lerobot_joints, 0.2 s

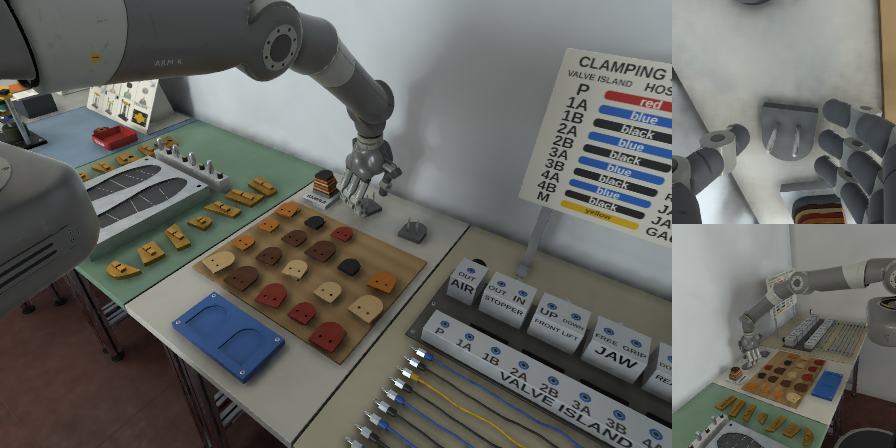R joints 15 91 14 37 -29 50 -170, 822 -127 848, 18 1 -98, -86 49 -15, 63, tips 0 -44 176, 30 42 178, 0 42 178, -30 42 178. Torso joints 981. Base. Camera -42 -445 1451, 72 35 -60, 44 -90 1
{"j1.pos": 15.2, "j2.pos": 90.6, "j3.pos": 14.2, "j4.pos": 37.4, "j5.pos": -28.6, "j6.pos": 50.0, "j7.pos": -169.6, "grip.pos": 42, "thumb_x.pos": 0.0, "thumb_y.pos": -44.1, "thumb_z.pos": 175.6, "index_x.pos": 30.3, "index_y.pos": 42.5, "index_z.pos": 177.9, "middle_x.pos": 0.0, "middle_y.pos": 42.4, "middle_z.pos": 177.9, "ring_x.pos": -30.3, "ring_y.pos": 42.4, "ring_z.pos": 177.9, "t1.pos": 980.7, "forward.pos": 0.0, "left.pos": 0.0, "turn_left.pos": 0.0}

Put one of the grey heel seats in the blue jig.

{"j1.pos": 15.3, "j2.pos": 90.5, "j3.pos": 14.2, "j4.pos": 37.6, "j5.pos": -28.6, "j6.pos": 49.8, "j7.pos": -169.5, "grip.pos": 39, "thumb_x.pos": 0.0, "thumb_y.pos": -34.8, "thumb_z.pos": 175.6, "index_x.pos": 30.3, "index_y.pos": 42.8, "index_z.pos": 178.0, "middle_x.pos": 0.0, "middle_y.pos": 37.6, "middle_z.pos": 178.4, "ring_x.pos": -30.3, "ring_y.pos": 42.8, "ring_z.pos": 178.0, "t1.pos": 980.6, "forward.pos": -0.1, "left.pos": 0.0, "turn_left.pos": 0.0}
